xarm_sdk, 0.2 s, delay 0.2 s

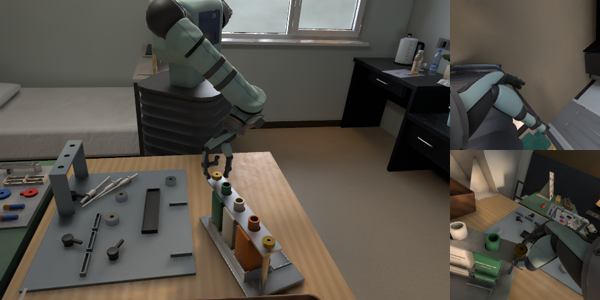R 369 -566 1029, 25 -35 -90, -81 -59 0, 19, tips 12 17 104, 12 61 105, 6 36 58. L 146 240 811, 82 -57 -10, -7 -27 96, 81, tips 13 10 103, 18 -89 104, 3 -90 105. Base. Camera 641 -1196 1469, -33 82 -47, 92 40 4
right.set_servo_cartesian([368.5, -566.2, 1028.7, 179.9, -25.2, -54.0])
right.set_gripper_position(197)
right.move_thumb(12.1, 17.4, 104.0)
right.move_index(12.3, 61.3, 105.0)
right.move_middle(5.6, 36.2, 58.1)
left.set_servo_cartesian([145.8, 239.9, 811.2, 95.8, -14.9, 53.7])
left.set_gripper_position(850)
left.move_thumb(12.7, 10.3, 103.3)
left.move_index(17.8, -89.0, 104.3)
left.move_middle(3.5, -89.5, 105.2)
base.move(0.0, 0.0, 0.0)

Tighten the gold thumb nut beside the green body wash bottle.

right.set_servo_cartesian([368.6, -566.6, 1030.4, 179.9, -25.2, -54.0])
right.set_gripper_position(219)
right.move_thumb(12.2, 16.5, 104.0)
right.move_index(12.3, 61.5, 105.0)
right.move_middle(5.6, 36.1, 61.4)
left.set_servo_cartesian([145.8, 240.0, 811.2, 95.7, -14.9, 53.8])
